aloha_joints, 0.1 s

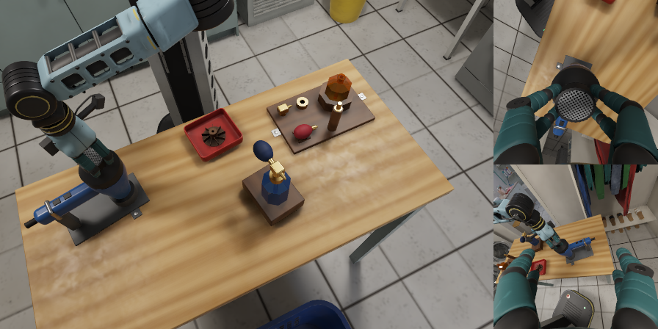R joints -6 62 42 132 101 -82 105, 415 -281 411, 58 56 -60, 44 -83 -34, 112, tips 19 -66 131, 19 66 131, -19 66 131, -19 -66 131. L joints 97 6 -104 69 -79 80 118, 515 -16 202, 0 0 -100, 55 83 0, 39, tips 18 27 130, 19 -28 131, -19 -29 131, -19 28 131. Torso joints 820. Base. Camera 833 353 824, -46 -6 -89, -7 100 -4
[1.685, 0.098, -1.821, 1.203, -1.380, 1.393, 2.059, 0.35, 0.018, 0.027, 0.130, 0.019, -0.028, 0.131, -0.019, -0.029, 0.131, -0.019, 0.028, 0.131, -0.096, 1.074, 0.727, 2.311, 1.755, -1.424, 1.833, 1.00, 0.019, -0.066, 0.131, 0.019, 0.066, 0.131, -0.019, 0.066, 0.131, -0.019, -0.066, 0.131, 0.820, 0.000, 0.000, 0.000]

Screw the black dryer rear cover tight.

[1.685, 0.099, -1.821, 1.203, -1.380, 1.393, 2.057, 0.17, 0.018, -0.013, 0.108, 0.019, 0.028, 0.090, -0.019, 0.027, 0.090, -0.019, -0.028, 0.090, -0.096, 1.074, 0.726, 2.311, 1.755, -1.424, 1.834, 1.00, 0.019, -0.066, 0.131, 0.019, 0.066, 0.131, -0.019, 0.066, 0.131, -0.019, -0.066, 0.131, 0.820, 0.000, 0.000, 0.000]
